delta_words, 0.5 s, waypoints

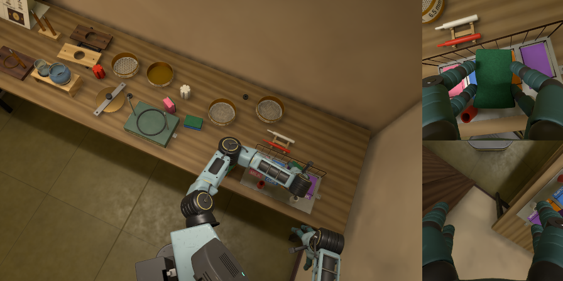R 374 1167 75, 0 100 0, -23 0 97, 112, tips 19 -66 131, 19 66 131, -19 66 131, -19 -66 131. L 423 1352 406, 19 84 51, 79 18 -59, 44, tips 19 30 131, 19 -30 131, -19 -30 131, -19 30 132. Base. Camera 2283, 4 93 38, 100 -4 0

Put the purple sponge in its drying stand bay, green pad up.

R right 0 tipaway 0 L right 89 down 40 near 27 tipaway 8 ccw 10 tipright 15 open 1t500500500m500506499r500494498 B500500500
